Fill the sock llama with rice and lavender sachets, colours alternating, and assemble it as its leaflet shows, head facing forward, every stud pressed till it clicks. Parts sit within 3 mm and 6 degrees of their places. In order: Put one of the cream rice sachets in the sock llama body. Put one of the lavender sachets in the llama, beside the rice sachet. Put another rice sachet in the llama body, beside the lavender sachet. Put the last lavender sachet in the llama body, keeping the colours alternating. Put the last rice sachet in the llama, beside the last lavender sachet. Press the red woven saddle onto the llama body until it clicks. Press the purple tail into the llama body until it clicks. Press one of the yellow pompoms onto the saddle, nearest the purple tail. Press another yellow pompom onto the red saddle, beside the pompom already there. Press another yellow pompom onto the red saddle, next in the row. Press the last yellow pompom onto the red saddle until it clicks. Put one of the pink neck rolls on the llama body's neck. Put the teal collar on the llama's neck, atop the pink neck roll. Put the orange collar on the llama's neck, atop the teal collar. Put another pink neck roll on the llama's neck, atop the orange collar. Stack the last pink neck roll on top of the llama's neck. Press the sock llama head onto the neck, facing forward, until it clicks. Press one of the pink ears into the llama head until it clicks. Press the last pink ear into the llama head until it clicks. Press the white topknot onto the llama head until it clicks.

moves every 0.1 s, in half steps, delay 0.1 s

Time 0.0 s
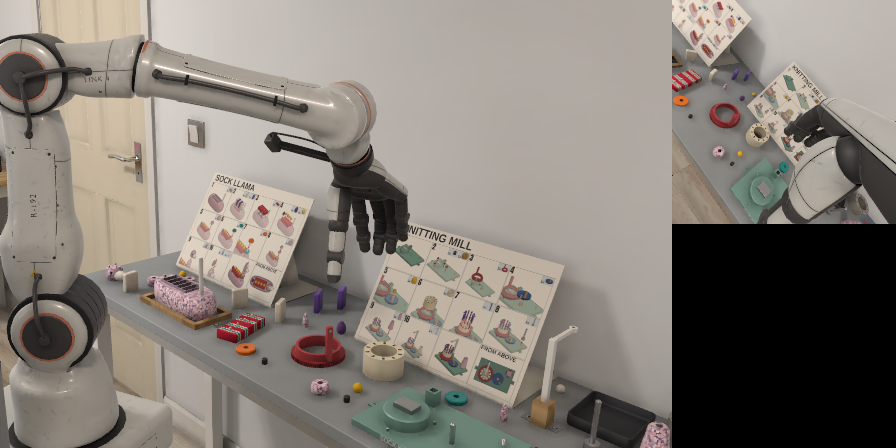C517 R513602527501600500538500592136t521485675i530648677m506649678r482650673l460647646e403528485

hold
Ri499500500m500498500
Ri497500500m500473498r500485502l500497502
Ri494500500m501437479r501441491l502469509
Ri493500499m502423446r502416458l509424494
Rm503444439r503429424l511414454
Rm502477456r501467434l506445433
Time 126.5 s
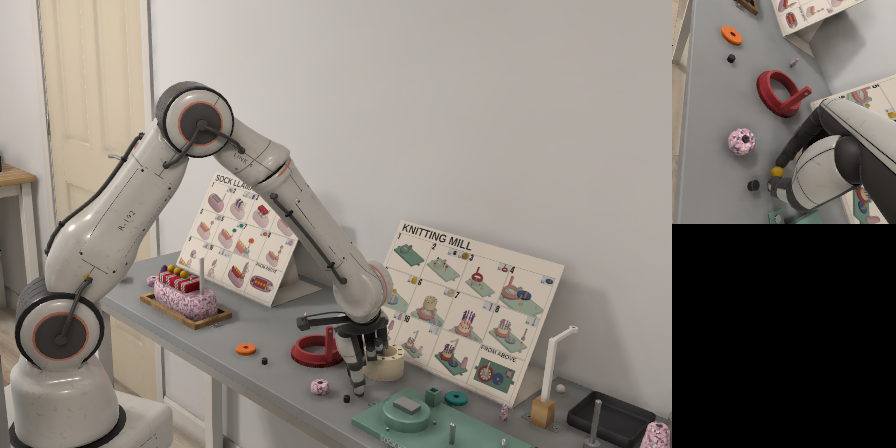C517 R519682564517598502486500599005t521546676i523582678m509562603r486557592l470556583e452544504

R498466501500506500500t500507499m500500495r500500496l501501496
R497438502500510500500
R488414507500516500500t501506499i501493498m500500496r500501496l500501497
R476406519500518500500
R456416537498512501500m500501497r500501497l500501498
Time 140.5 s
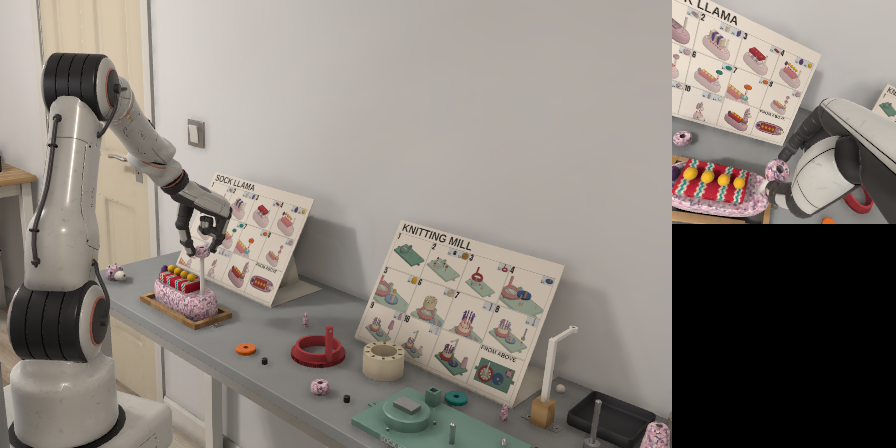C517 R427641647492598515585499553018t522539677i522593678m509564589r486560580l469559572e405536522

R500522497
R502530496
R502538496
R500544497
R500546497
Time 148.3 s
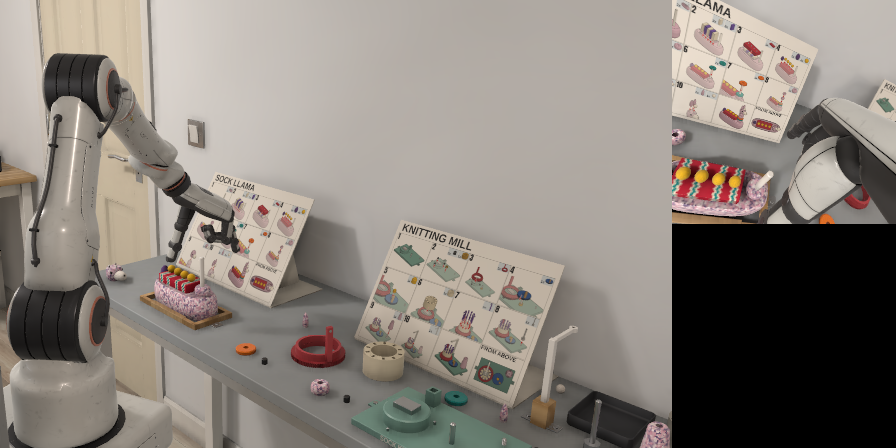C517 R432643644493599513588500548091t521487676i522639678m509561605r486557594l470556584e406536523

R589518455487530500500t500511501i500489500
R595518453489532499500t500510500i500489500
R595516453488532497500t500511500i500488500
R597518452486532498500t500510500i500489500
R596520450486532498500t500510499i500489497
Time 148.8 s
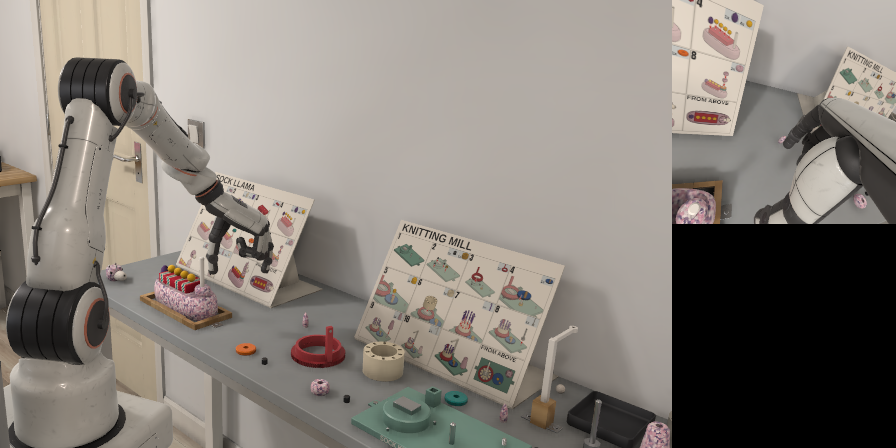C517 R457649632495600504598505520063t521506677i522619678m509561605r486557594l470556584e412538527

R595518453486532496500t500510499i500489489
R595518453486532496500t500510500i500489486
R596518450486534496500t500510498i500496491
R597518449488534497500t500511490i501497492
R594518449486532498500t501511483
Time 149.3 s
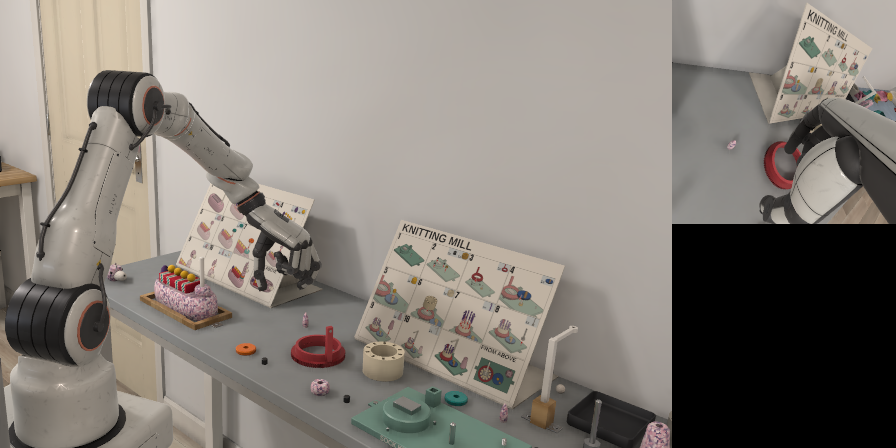C517 R483654618495600494599504489040t522522674i522605664m509561605r486557594l470556584e422544534

R594520449485532497500t501506495i500498500r500500499
R592520448486532496500t500503505i501495498m500500497r500500497l500500498
R590518447490528497500t500499503i500500499m500500501r501500500l500500501
R591518444499516496500t500502491i500502500m500500501r500500501l500500501
R591518438508504494500t499502493i499501501m500500501r500500501l500500501
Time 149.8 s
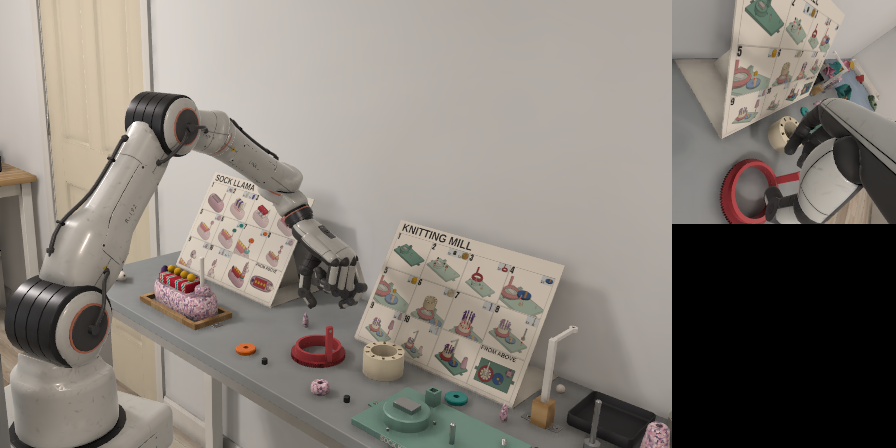C517 R509660604494599486593501464032t523529666i523603660m509561605r486557593l470556585e434552538

R587516436512498493500t499504496i500496499m500500496r500501496l501501497
R584514436515498493500t500499497i500500498m500501500r500500501l501500500
R584514436517498492500t500500499i500501500m500500501r500500501
R584516436514498492500t500502498i500499500m500500499r500500499l500500499
R585516433514498492500t500499498i500501500m500500501r500500501l500500501
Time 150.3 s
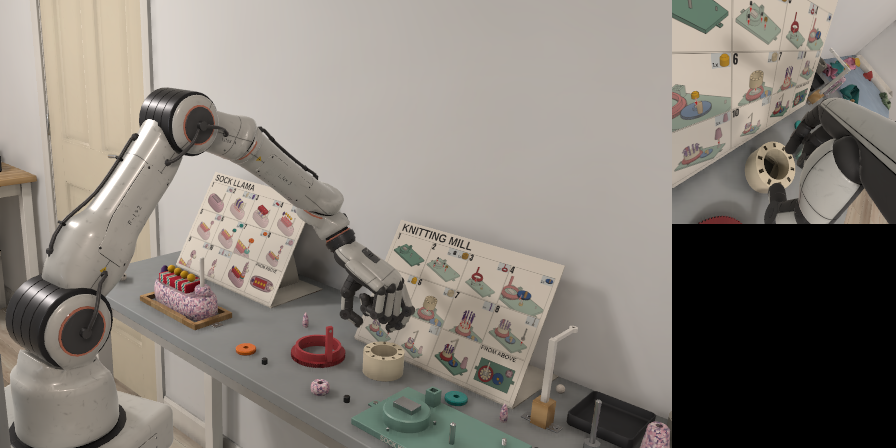C517 R533665587498600499594501465029t522531661i523602660m509562604r486557593l470556584e442549528

R584516432517498492500
R585514430517498492500
R582514433515498493500
R583516434515498493500
R582518436515500490500
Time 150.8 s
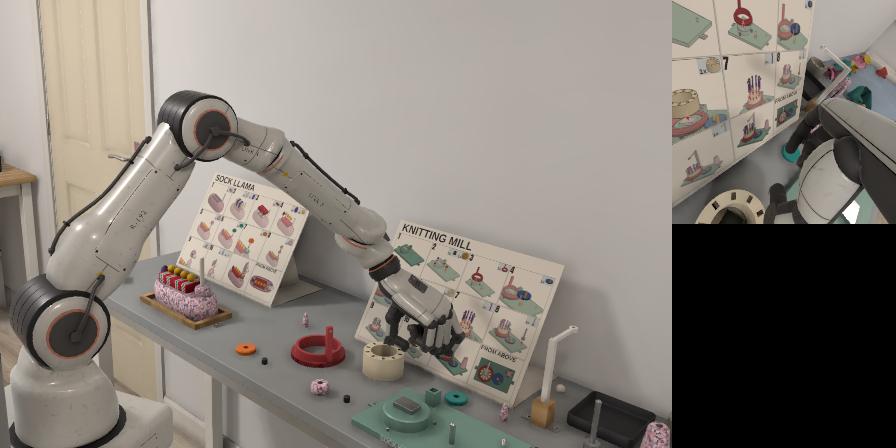C517 R556670570502599512594502467031t522530658i523603660m509562605r486557594l470556585e452549519

R576530438514500492500
R563544448512498493500
R539550469
R511546489
R500524500
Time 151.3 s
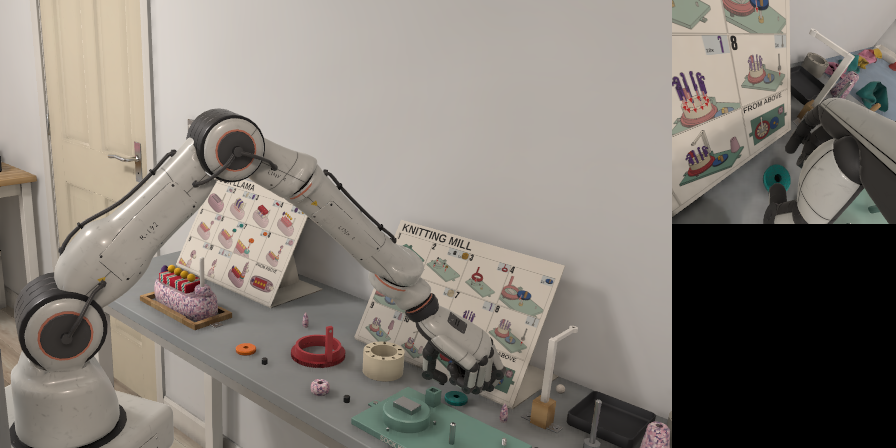C517 R571682559505598520595501468032t522530658i523603660m509562605r486557594l470556585e462556515

R498506501
hold
R497498500502500499500
R497498500
hold
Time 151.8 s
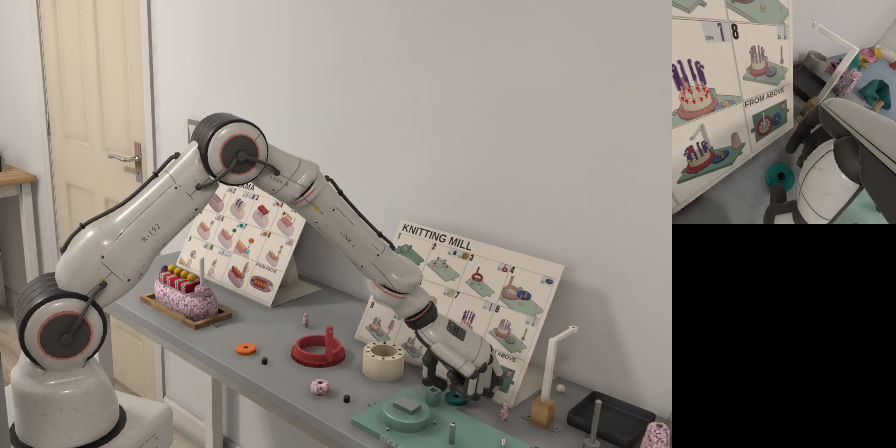C517 R571683559507598521595500468032t522530658i523603660m509562605r486557594l470556585e463556515

hold
hold
R496498501
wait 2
R497496500
hold
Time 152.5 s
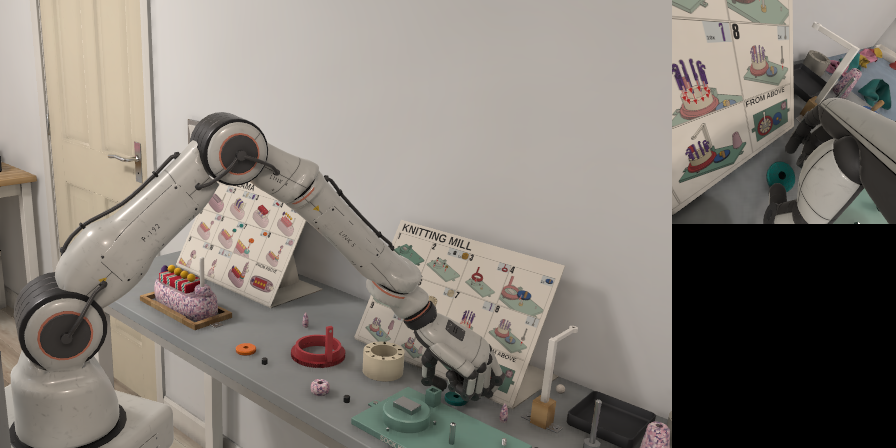C517 R571683560507598521595500468032t522530658i523603660m509562605r486557594l470556585e462556515

hold
R495502497
R491508495
R492512496
R496512498
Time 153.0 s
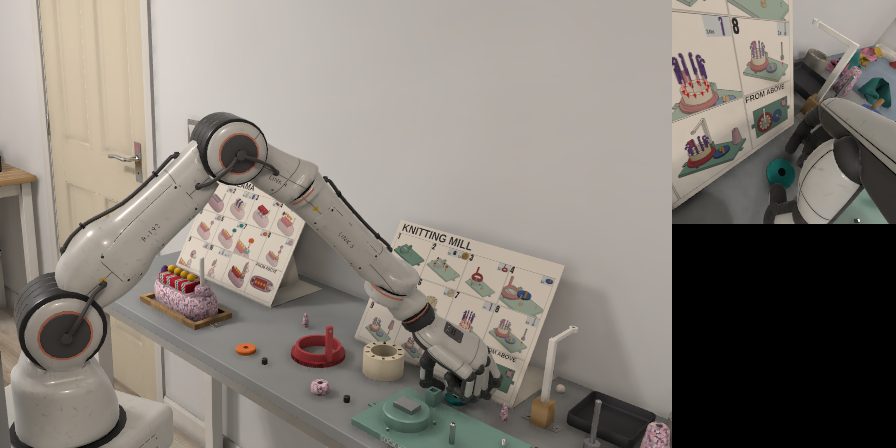C517 R569684559507598521595500468032t522530658i523603660m509562605r486557594l470556585e462556515

R497512500
R499508498
R499502498
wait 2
R497506500t501505497i501495497
R497510500
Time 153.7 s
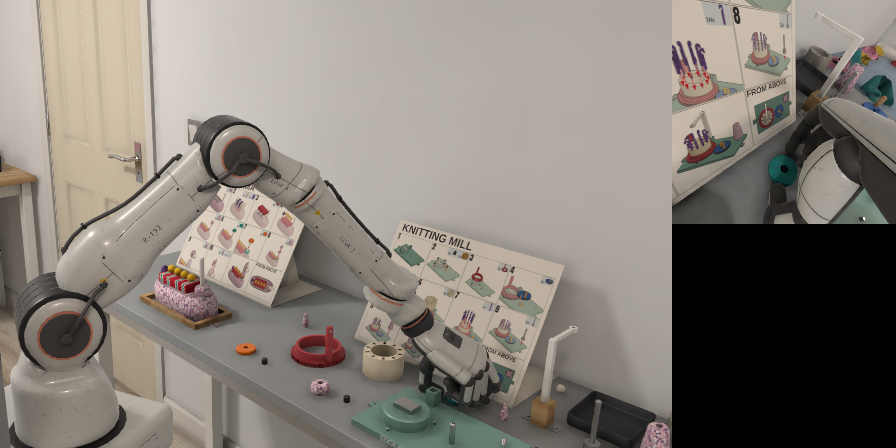C517 R569686559507598521595500468031t522530658i523603660m509562605r486557594l470556585e463558516

hold
R498504497t500503499i500496499
Ri500495500
Rt499497502i500499500
Rt499500502i500499500m500500499r500500498l500500498
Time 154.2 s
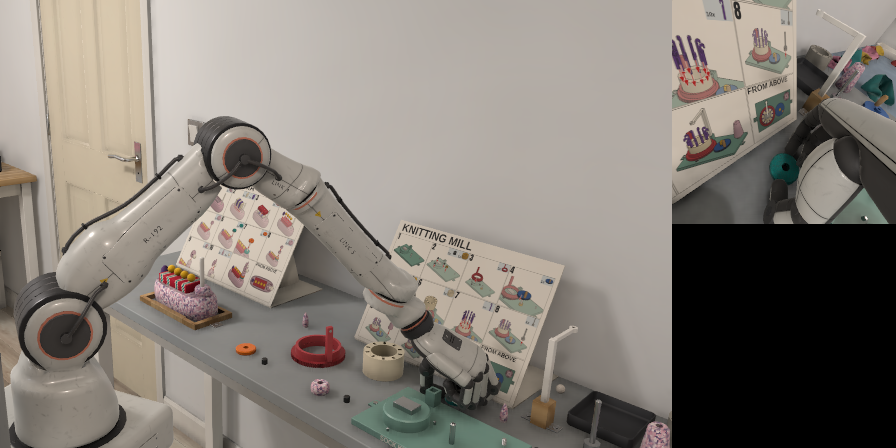C517 R569687559507598521595500468024t523534655i524596657m509562605r486557594l470556585e464558516

Rt500503501i501497499m500499495r500500496l500500496
R497498500i501496498r500500496l501500496
R499476498500492500500t501506498i501493498m500500495r500500496l501501496
R496446501499484498500m500500495r500500496l501501496
R480420510500478500500t501506497r500500496
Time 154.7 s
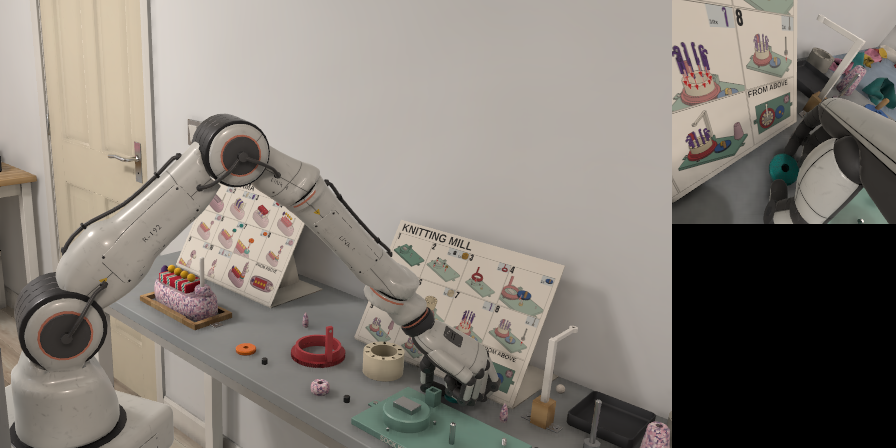C517 R569682559506598521597500474022t524535655i524595656m509562599r486557588l470557579e461555514

R459418522500478500500m500500496r500501496l500501497
R436436538500482500500m500500496r499501496l500501497
R414458550501486502500m500500496r499501496l500501497
R408470555501490502500m500500496r499501496l500501497
R407472553501492502500
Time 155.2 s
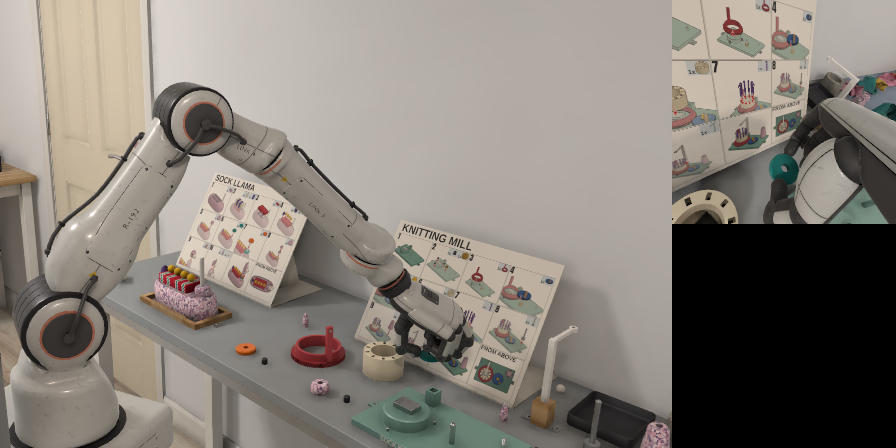C517 R552667570503598522599499489022t524535655i524595656m509561592r486558582l469558574e447543511

R405474554502490503500m500502498r500502498l500501498
R405474554502490503500
R405474554501490502500
R408476555501492502500m500501499r499502499
R408476555502492503500
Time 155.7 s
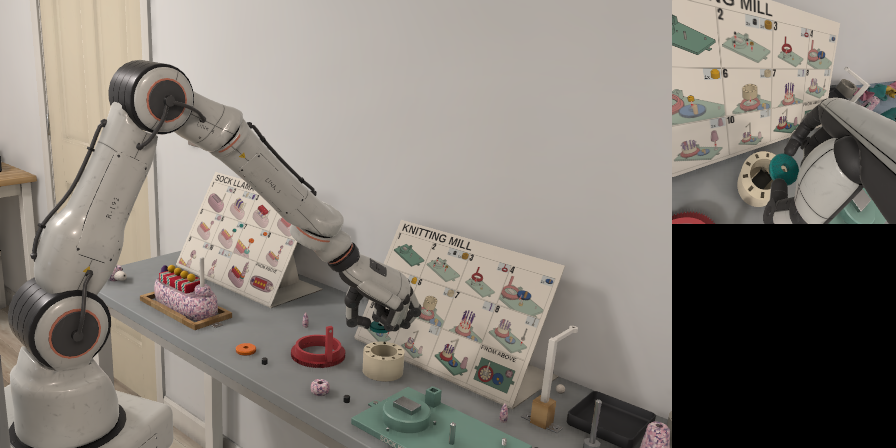C517 R527659585502597523600499497023t524535655i524595656m509564590r486560580l469559573e432536511

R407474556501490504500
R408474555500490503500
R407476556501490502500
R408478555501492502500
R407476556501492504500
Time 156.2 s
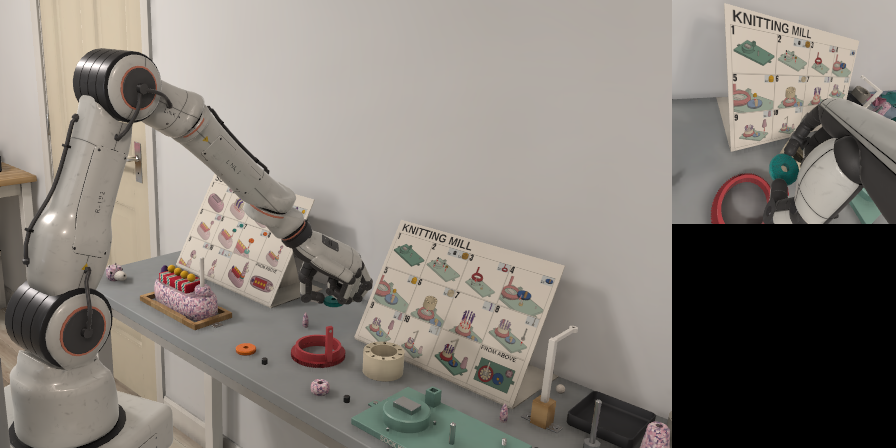C517 R501652601500597524600498504024t524535655i524595656m509564589r485561580l469559573e421533509

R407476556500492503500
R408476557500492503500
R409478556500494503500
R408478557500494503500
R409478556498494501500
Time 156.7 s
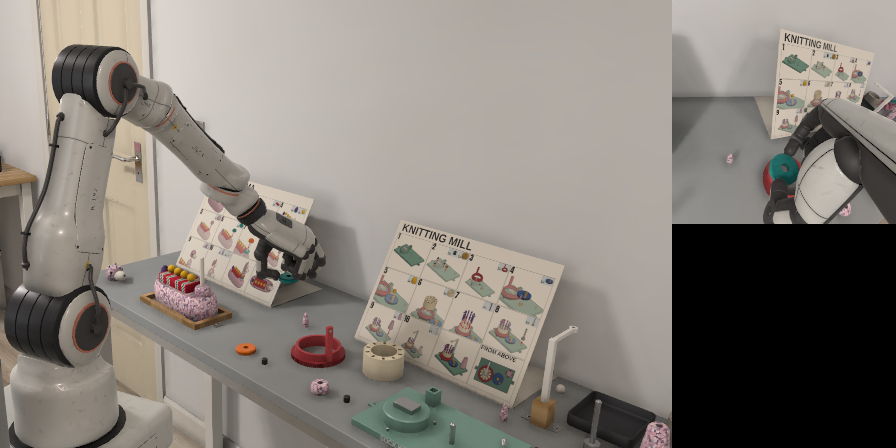C517 R476646616499597523600499510024t524535655i524595656m509564589r485561580l469559573e414532511

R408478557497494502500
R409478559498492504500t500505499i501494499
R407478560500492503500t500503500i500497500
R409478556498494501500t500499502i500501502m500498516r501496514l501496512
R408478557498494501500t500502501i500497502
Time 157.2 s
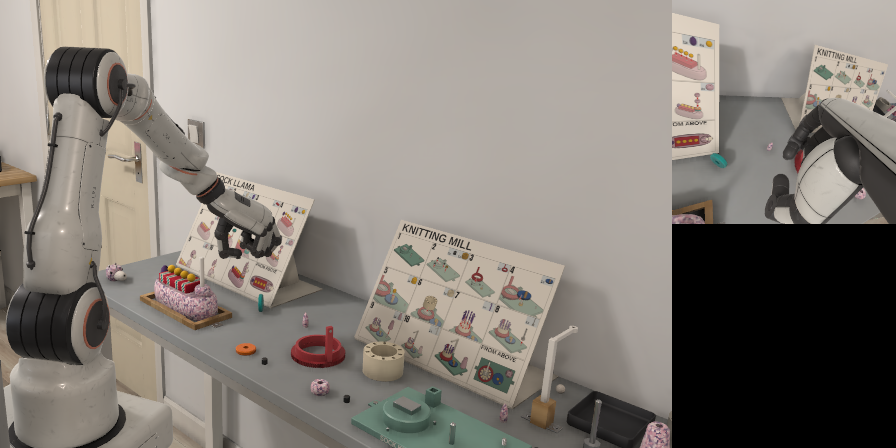C517 R451640632497598521599499515013t524541654i525588655m509563592r486560582l469558575e409534517

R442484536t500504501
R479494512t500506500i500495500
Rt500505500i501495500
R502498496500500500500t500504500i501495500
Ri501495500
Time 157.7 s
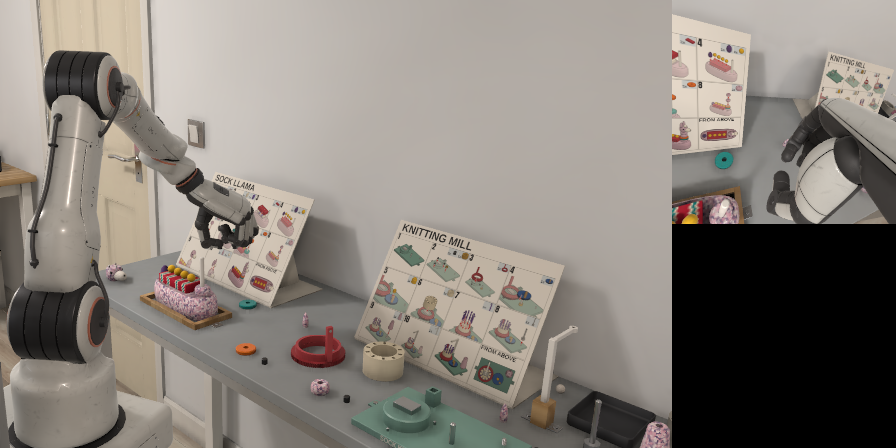C517 R444638637497598520599499517004t524547655i526583657m509562605r486557594l469555584e407535520

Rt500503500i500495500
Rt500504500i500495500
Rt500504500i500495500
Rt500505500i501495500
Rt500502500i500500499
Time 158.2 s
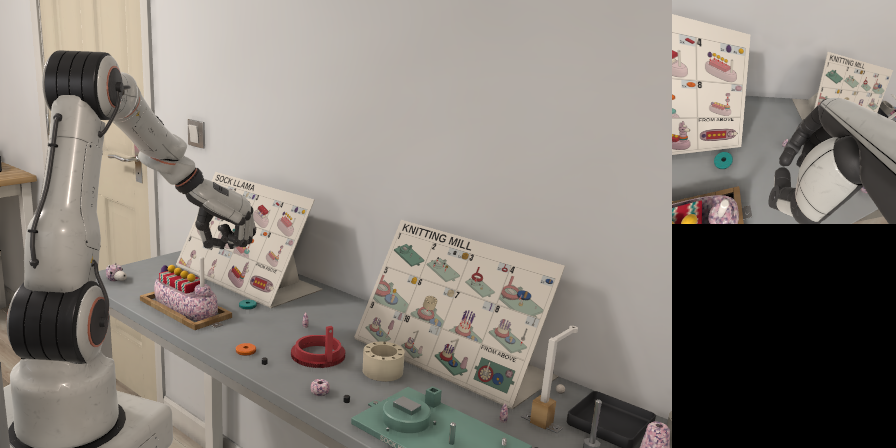C517 R443638637497598520599499517000t524552655i526576657m509562605r486557594l469555584e407535520

R505506509500506500500t500495499i499510499
R512520529503514500500t500489500i498516500
R520536548503522500500t499484501i497519500
R528546562502528499500t498482504i497518502
R530554571502532499500i498513503
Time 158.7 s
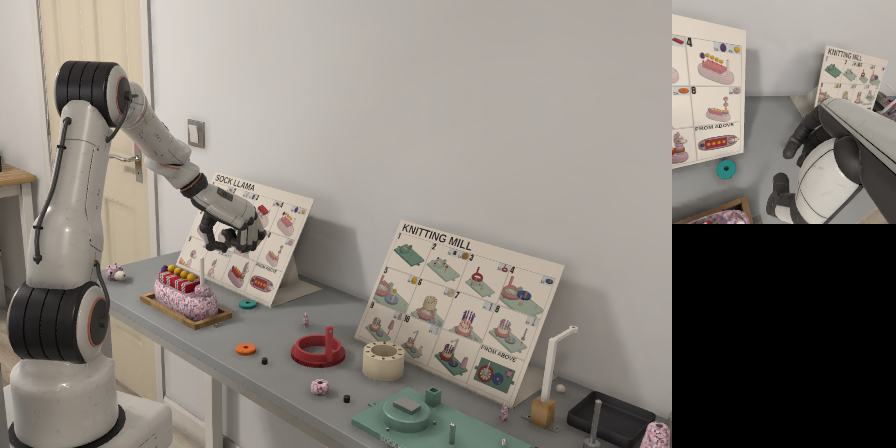C517 R448645647500598522600499501021t523537656i524596657m509562605r486557594l469555584e408543534

R530556573503532500500
R528552567504532499500
R524552560504532499500
R510562545506532498500
R500580533506532498500
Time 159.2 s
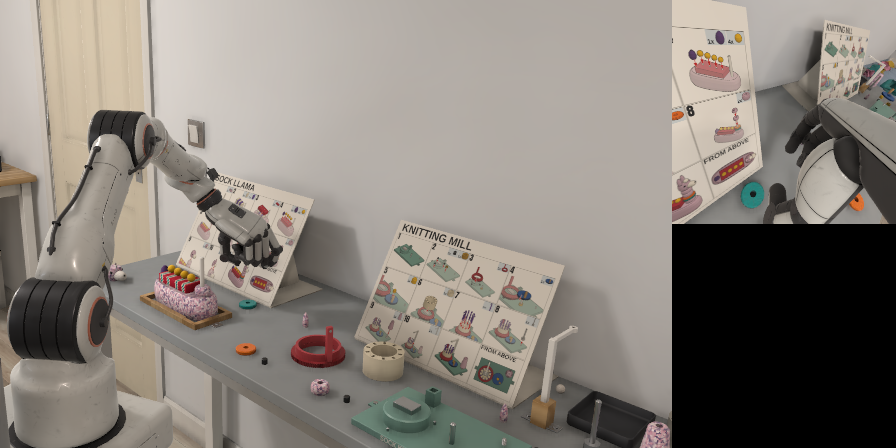C517 R454661665507597522595500469031t522530658i523603660m509562605r486557594l469555584e410567559

R489586519503530498500
R485582507504530499500
R486566501504526499500
R493542501502518499500
R499520498502510499500
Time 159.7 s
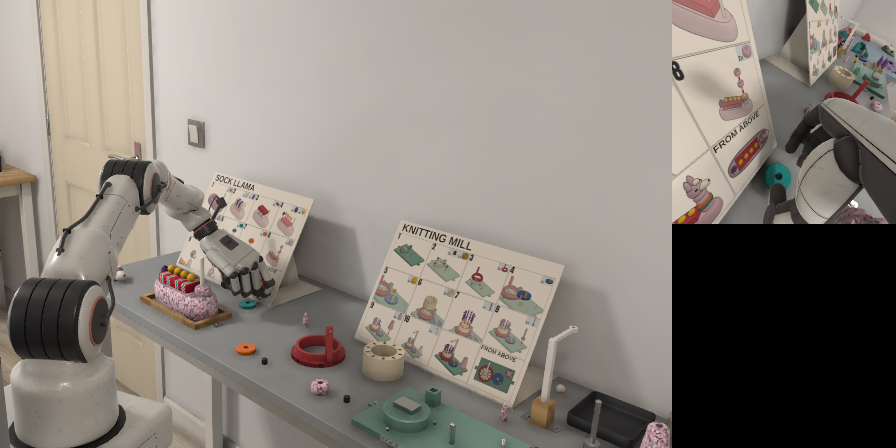C517 R452681668514597521584500446031t522530658i523603660m509562605r486557594l469555584e408590570

R502506499501504502500
R502498499
hold
hold
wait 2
R505498496
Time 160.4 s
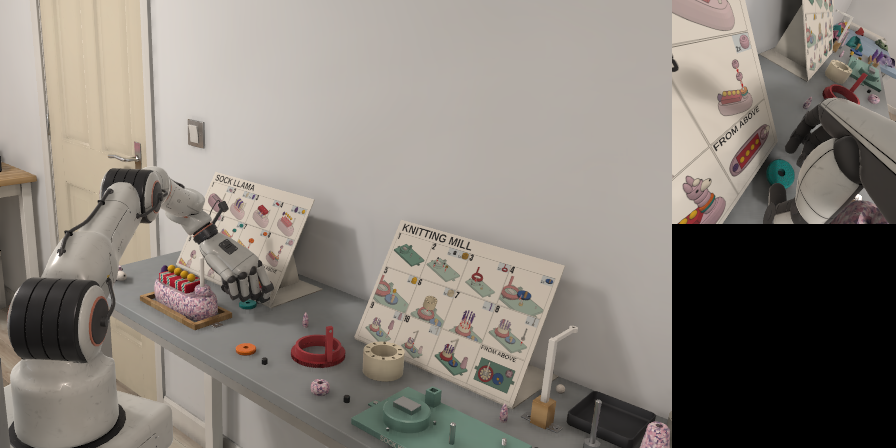C517 R452682668514597522583500444031t522530658i523603660m509562605r486557594l469555584e408591570

hold
hold
hold
R500508497
R499518496502500499500
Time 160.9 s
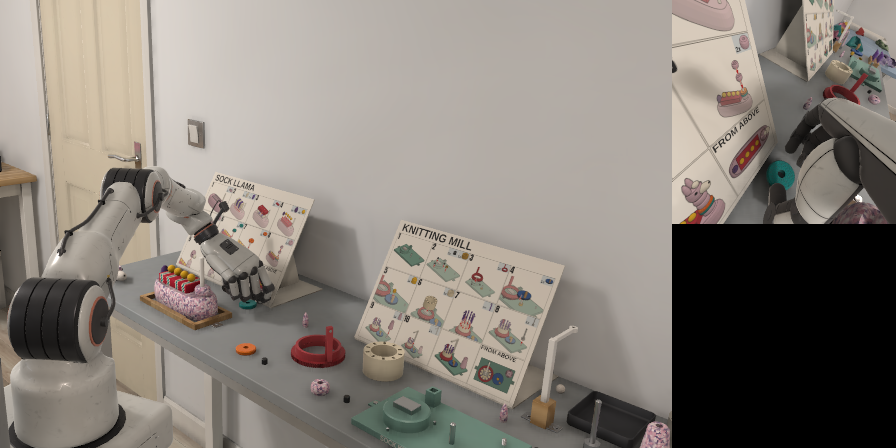C517 R452683668514597522583500445031t522530658i523603660m509562605r486557594l469555584e408591570

R499520496
R500514497
hold
hold
hold
R502504496t501506497i501495497
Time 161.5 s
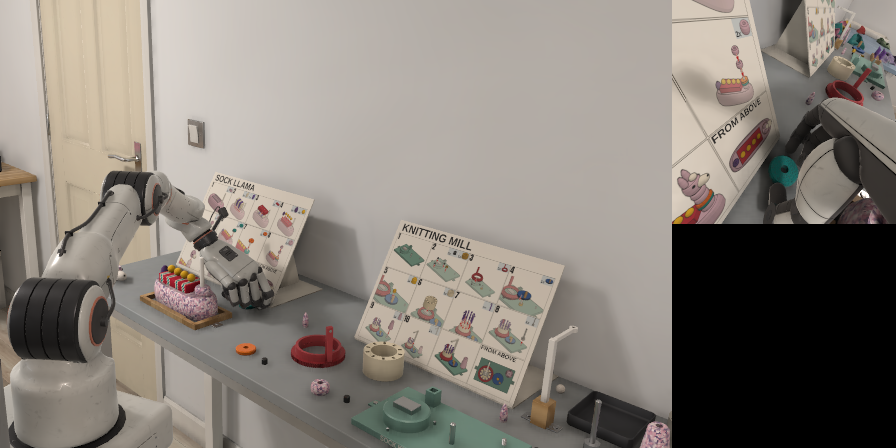C517 R452686668514596522583500445031t522530658i523603660m509562605r486557594l469555584e408592570

R502506496
R502506496
Rt500501499i500497499
Rt499496502i500498499
Rt499499502i500496499m500500498r500500498l501500499
